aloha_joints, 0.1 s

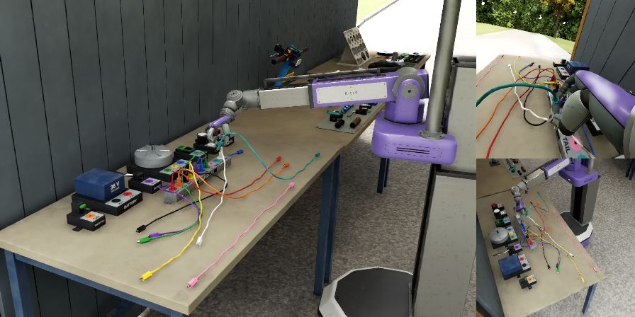R joints -4 81 177 58 -71 -53, 705 233 131, -26 47 -84, 64 74 22, 0, tips 16 36 105, 19 59 104, 7 33 70, -8 29 64, -17 31 57. Torso joints 693. Base. Camera 108 1967 805, 27 -89 -37, -96 -29 1
[-0.074, 1.412, 0.177, 1.020, -1.247, -0.928, 0.00, 0.016, 0.036, 0.105, 0.019, 0.059, 0.104, 0.007, 0.033, 0.070, -0.008, 0.029, 0.064, -0.017, 0.031, 0.057, 0.693, 0.000, 0.000, 0.000]

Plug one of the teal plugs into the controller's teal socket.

[-0.020, 1.433, 0.188, 0.916, -1.267, -0.677, 0.00, 0.020, 0.057, 0.088, 0.023, 0.042, 0.092, 0.007, 0.033, 0.071, -0.008, 0.029, 0.063, -0.016, 0.031, 0.058, 0.693, 0.000, 0.000, 0.000]
